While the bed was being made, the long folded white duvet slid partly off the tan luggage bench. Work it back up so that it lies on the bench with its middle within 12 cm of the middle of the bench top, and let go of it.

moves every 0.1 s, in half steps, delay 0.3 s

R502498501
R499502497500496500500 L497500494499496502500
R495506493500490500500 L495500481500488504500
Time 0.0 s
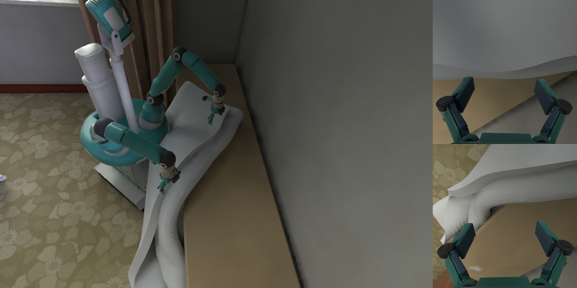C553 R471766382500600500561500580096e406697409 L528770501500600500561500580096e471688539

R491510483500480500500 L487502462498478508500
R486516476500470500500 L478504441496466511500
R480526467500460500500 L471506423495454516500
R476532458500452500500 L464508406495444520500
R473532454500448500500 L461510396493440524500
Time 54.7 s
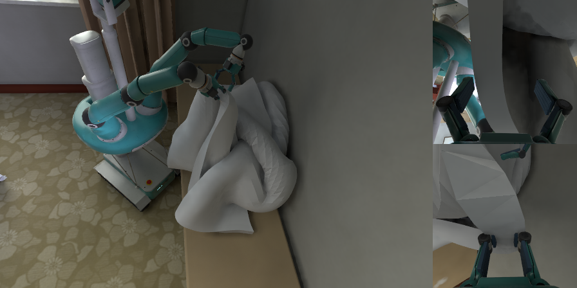C553 R526668441565569532563428528022e432670435 L527692487462585463566497425096e483661531

hold
hold
hold
L497496501
hold
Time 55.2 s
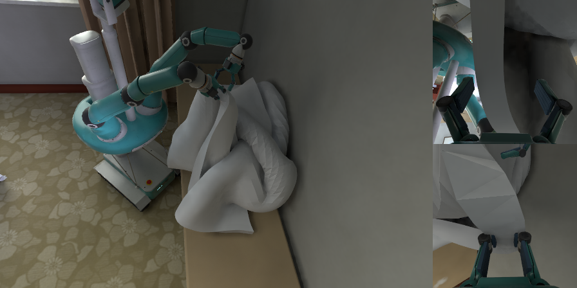C553 R526668441565569532563428528022e432671435 L527692487462585463566497425096e483661531

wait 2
L493500512
L487506523
L479514529
L475522527499498502500
L473530510501494503500
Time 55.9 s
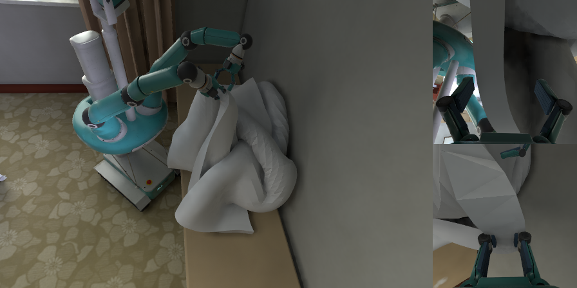C553 R526668441565569532563428528022e432671435 L527692488462585463566497425096e483661532

L474536492501492503500
L474540481500490504500
L475540479501490505500
L479532484501492503500
L484522488501494503500
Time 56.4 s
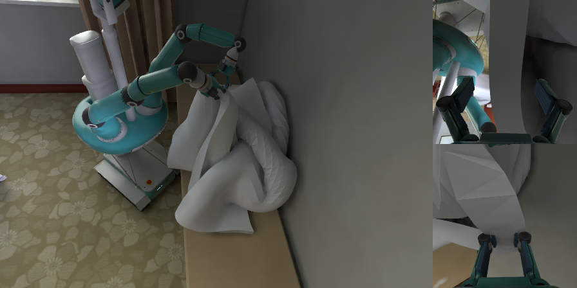C553 R526668441565569532563428528022e432671435 L521700491462584462569498427096e475656538

L491508495
hold
hold
L497496501500500500460
L497498501500500500460
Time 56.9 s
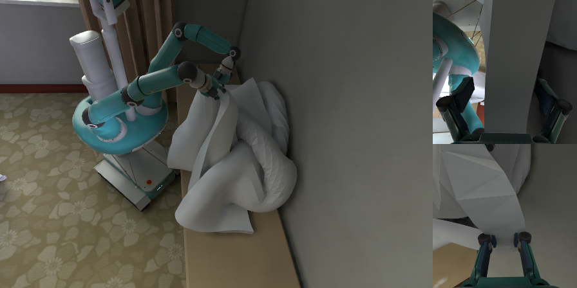C553 R526668441565569532563428528022e432671435 L516708487461583460573501432096e473655539

L497498501498500499460
L498496503498500499460
L498496503500500500460
L499496502500500500460
L497496501500500500460
L497496501500500500490
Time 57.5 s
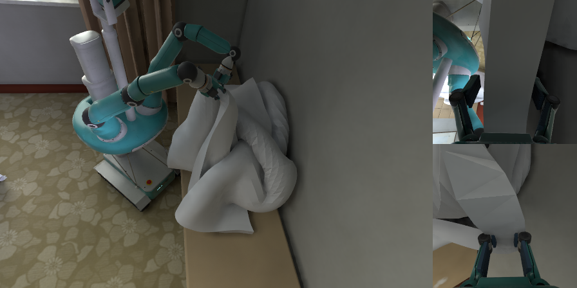C553 R526668441565569532563428528022e432671435 L516708487462583459573501432073e473655540

L497498501500500500490
L499498502500500500490
L499496502500500500490
L497496501500500500490
L497496501500500500490
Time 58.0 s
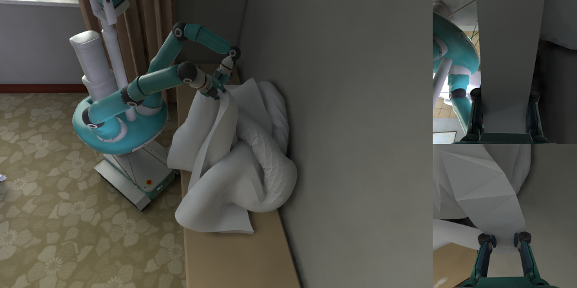C553 R526668441565569532563428528022e432671435 L516708487462583460573501432040e473655540

L496498502500500500490
L498498503500500500490
L499496502501500498490
L497496501501500498490
L497496501500500500500
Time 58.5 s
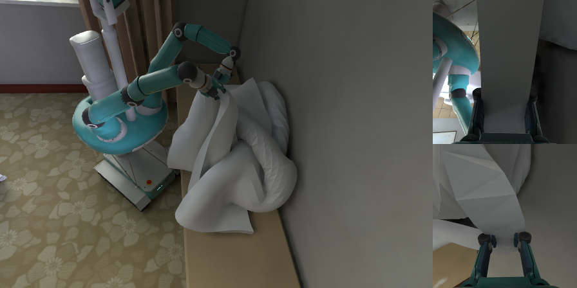C553 R526668441565569532563428528022e432671435 L516708487461583459573501432035e473655540

hold
hold
hold
hold
R502488501502504497500 L502490504501498498500
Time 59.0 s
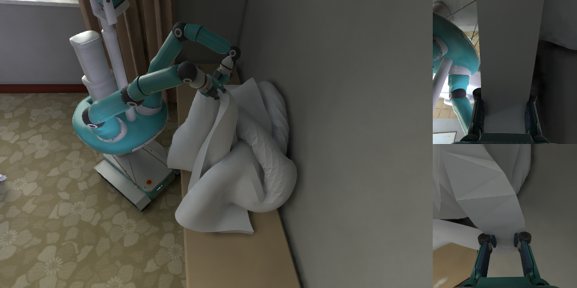C553 R526668441565569532563428528022e432671435 L516708487462583460573501432035e473655540

R506488501 L508482507502496497500
R508486502501504494500 L515472511501494494500
R512486503500504493500 L522462515502490492500
R515484502501506491500 L528448519503486488500
R520482502502506489500 L535440523504484486500
R522482501500506488500e486486496 L541434526503484483500
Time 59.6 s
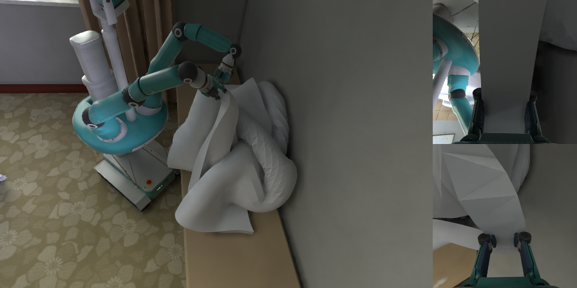C553 R527668442566568532563427527022e433672435 L518705488464584460574500433035e473655539

R524482502500506488500e485486498 L543430525503482483500
R521482503501506487500e499500502 L543428525504480481500
R526484503500506488500 L545432526504480481500
R529486503501504487500e503506502 L550438526501482482500e526518483
R529488503502504485500e500506500 L553446528500480479500e534526481
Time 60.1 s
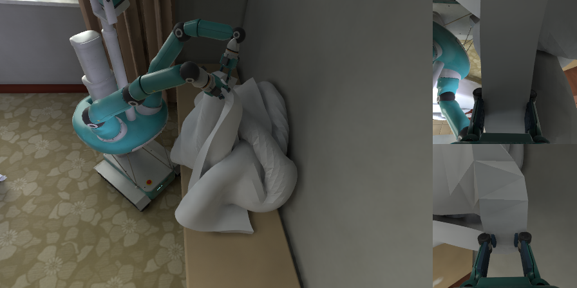C553 R531666442571564529559423525023e433671436 L529689494479590461581494442034e474655539

R531494502502504485500 L558458527500478477500
R536494502505504484500 L566466526498476476500
R538498501506504482500 L571474529497476473500
R541502501506502482500 L575480530496474470500
R540502502506502482500 L578480529495474469490
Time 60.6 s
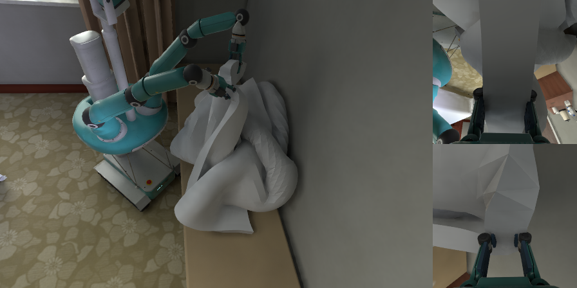C553 R538666443577557528553418522023e435673437 L543675501502592462588480457034e482661533

R541502501507504481500 L580482530494474471500
R542504499507504481500 L579486532495474472500
R540508495507502481500 L574490531497476473500
R538518494506500482500 L569500528497480477490
R537528491506500485500 L564516525497482485500
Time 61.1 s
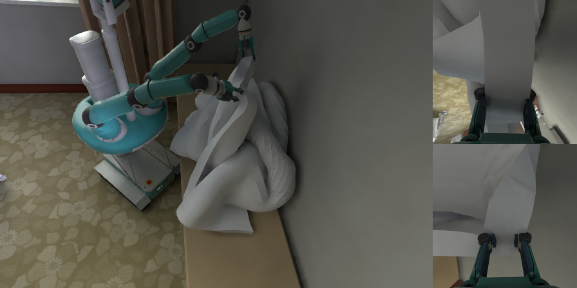C553 R548669444584546529543411517023e436675436 L563672508531588463588459477031e489666532

R537540489505500487500 L557534521499486490490
R534548485504500489500 L548546516500490496490
R531554483503500490500 L541556512501492503490
R533560482503500490500 L538568510501492505500
R533562482 L535572511502494508500
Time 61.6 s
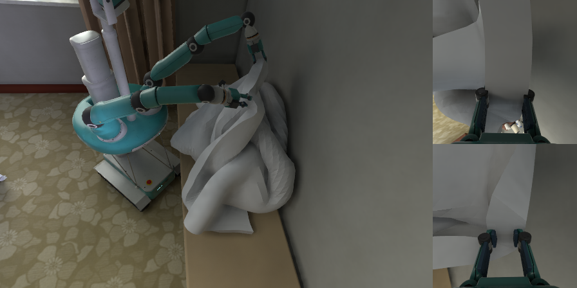C553 R558678445588536530534407513022e440680435 L580677513549581469584446491029e491668534

R527558481504500493500 L528566512501494510500
R523548481504500493500 L524558511501494510500
R520540481 L519546511500494507500
R513526485 L514532512499496506500
R508516486503500495500 L508520514500496504500
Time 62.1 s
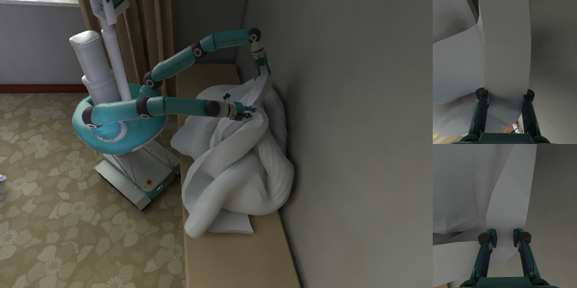C553 R567694443590532530530405512022e444688434 L590695512546584472586450493028e497675532

R505506484 L504510514
R502502485
hold
L499498513
hold
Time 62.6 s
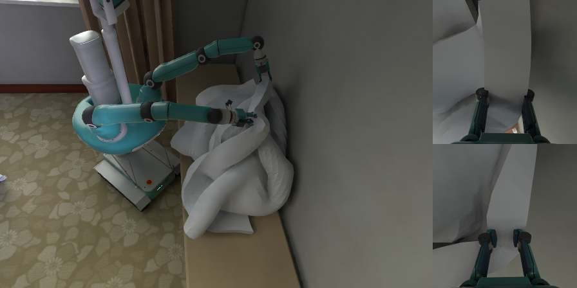C553 R570701443590531531529405511022e447693434 L593703512544586474588453494028e502681531

hold
R497492501499500502500
hold
R500498496501500498500
hold
hold
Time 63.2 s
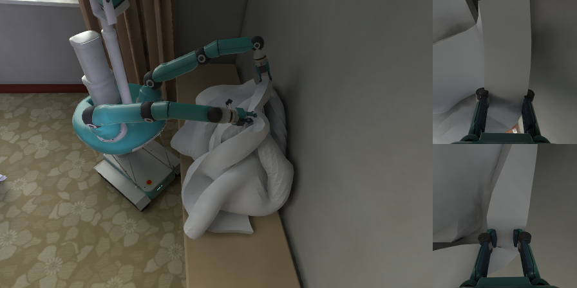C553 R570700444590532530530405511022e447693435 L593703512544586474588453494028e502681531

hold
R500498493501500498540
R501504491501500498540
R501504491501500498540
R500502493501498498540
R499500497501498498540
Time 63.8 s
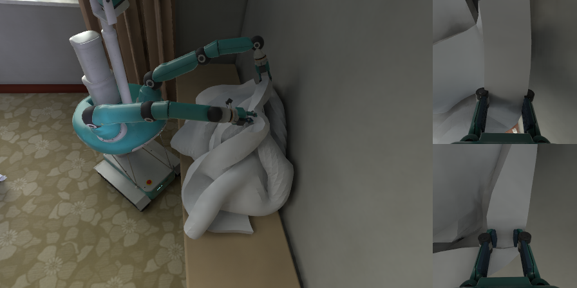C553 R570700444590532530530405511024e447693435 L593703512544586474588453494028e502681531

R499502502500500500540
R499500502500500500534
hold
hold
hold
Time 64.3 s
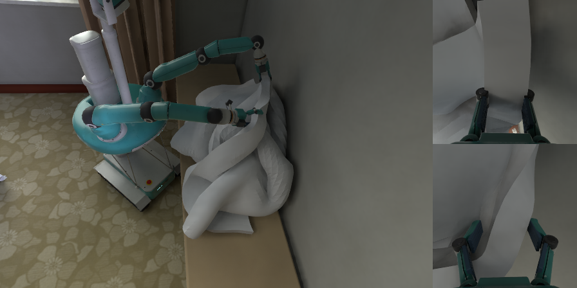C553 R570700442590530530529405510082e447693434 L593703513544586474588454494028e502681531

hold
R493496496499498497500
R483492486500498496500
R467476477
R447462479
R431452479
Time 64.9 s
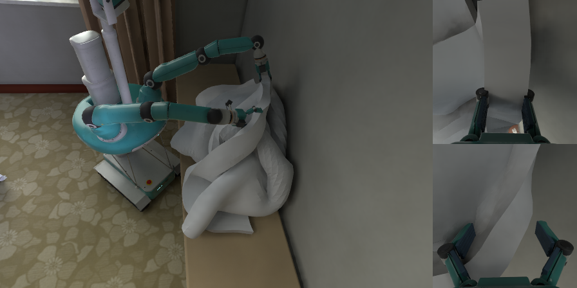C553 R570701442590530531528405511096e446692433 L593703513544586474588454494028e502681531

R423448477498500503500
R420448475497498510500
R417448473494498515500
R415448472491496523500
R413450471488496528500
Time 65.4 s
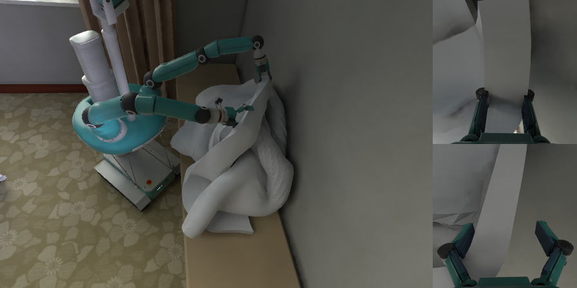C553 R555691436591529531527404510096e431673426 L593703513543586474588454494028e502681531

R411450467486498531500
R408448463485498533500
R409454473486496536500
R415458476487496534500
R419460476488498532500
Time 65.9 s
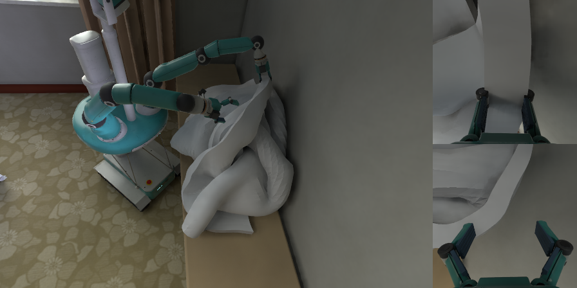C553 R533679429582548531545412517096e415660423 L593703513544586474588454494028e502681531

R422460478487498530500
R438468483490498525500
R459480488494498518500
R476490493497500510500
hold
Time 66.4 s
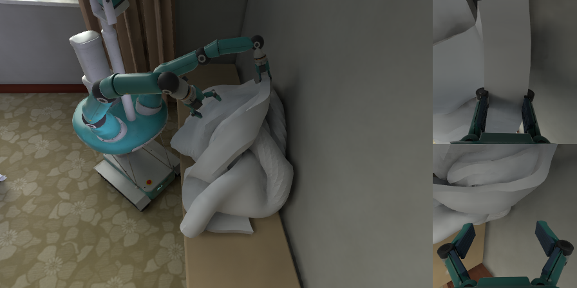C553 R510668422564572527566431528096e411658424 L593703513543586474588454494028e502681531

R497496501
R500498500501500503500
R500498500
hold
hold
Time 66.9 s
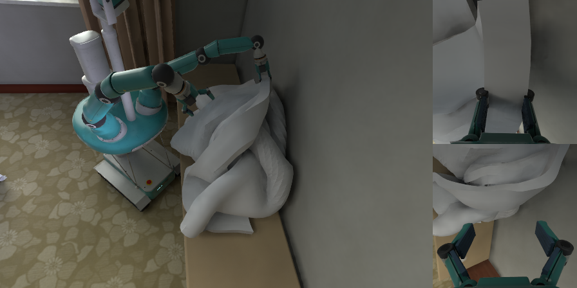C553 R504665421558578525571437530096e413659424 L593703513543586474588454494028e502681531

hold
hold
L499504506
L498512515
L497522529
L496532539
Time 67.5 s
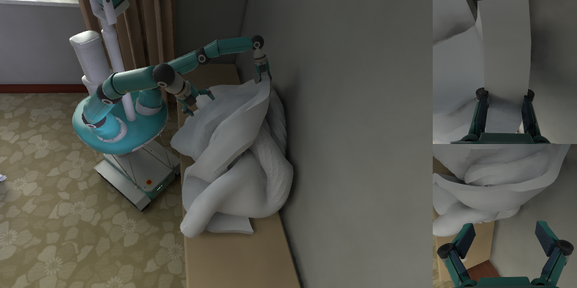C553 R504665420557578526572438530096e414660425 L593703513543586474588454494028e502681531

L496536544
L496534544
L496526535
L497516521502500501540
L498508511502500501540
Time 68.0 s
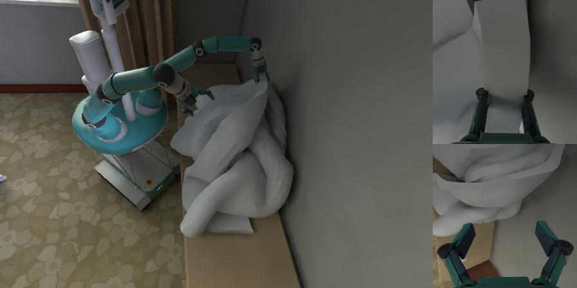C553 R504665420557578526572438530096e414660424 L592711521543586473589454495028e497676539

L500502504500500500540
L501498503500500500540
L499498502500500500540
L500498500500500500540
L500498500500500500529
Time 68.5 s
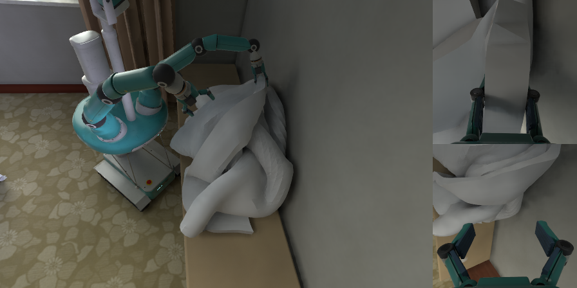C553 R504665420557578526572438530096e414660424 L592715526543586473589454494045e496675542

L498498499
hold
hold
L497494501
L494482503
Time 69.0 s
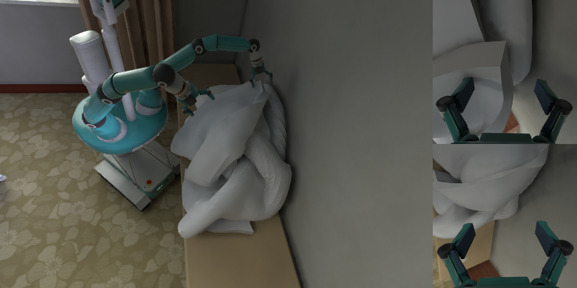C553 R504665420557578526572438530096e414660424 L592716526543586473589454495096e496675542

L488466509
L478442515
L467422520
L461410524
L459408527500498500500
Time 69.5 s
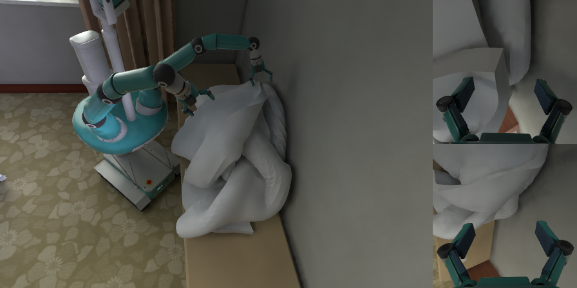C553 R504665420557578526572438530096e414660424 L591712527543586473589454495096e495674542

L456414537502496501500
L452420546502494501500
L447428555501490498500
L443432562501488498500
L440434564503488499500
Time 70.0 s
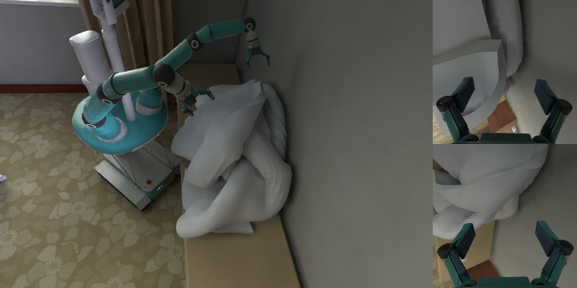C553 R504665420557578526572438530096e414660424 L581689534544586475589454496096e490669543

L442436564503488499500
L446440561503490499500
L452444555503490499500
L464458542501492498500
L476474525500494500500e523520504
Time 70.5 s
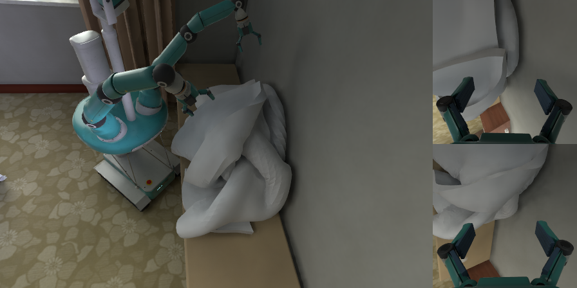C553 R504665420557578526572438530096e414660424 L565671550547586481588453504096e480662549

L488488514e528522500
L498498503502500501500
hold
hold
hold
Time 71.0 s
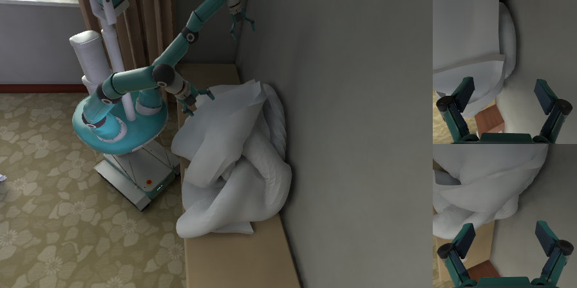C553 R504665420557578526572438530096e414660424 L556661560549586485587451510096e483665551

hold
hold
L502498501e508508498
Le510508499
hold
L498498499
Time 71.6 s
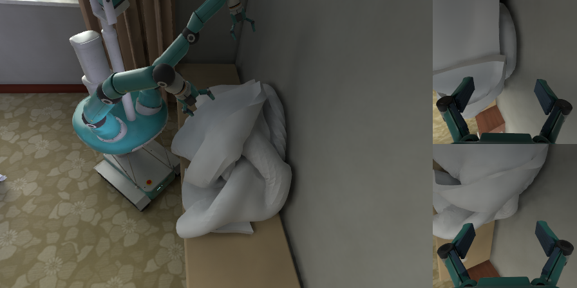C553 R504665420557578526572438530096e414660424 L557662560549586485587452509096e484665550

Le500500500
hold
hold
hold
hold
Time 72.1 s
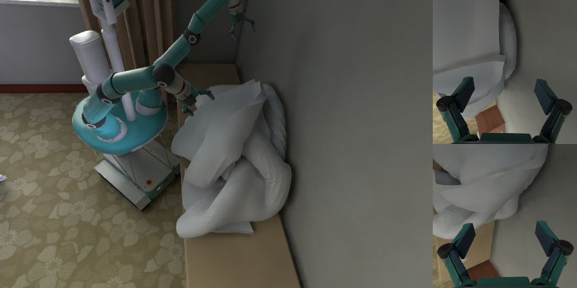C553 R504665420557578526572438530096e414660424 L557662560549586485587452509096e485666550

hold
hold
hold
hold
hold
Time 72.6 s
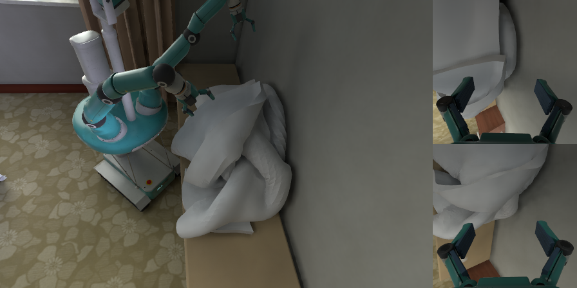C553 R504665420557578526572438530096e414660425 L557662560549586485587452509096e485666550

hold
hold
hold
hold
hold
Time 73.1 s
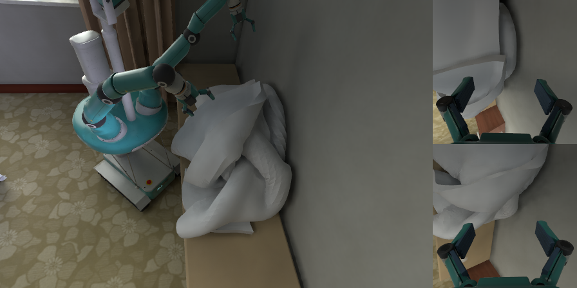C553 R504665420557578526572438530096e414660424 L557662560549586485587452509096e485666550

done
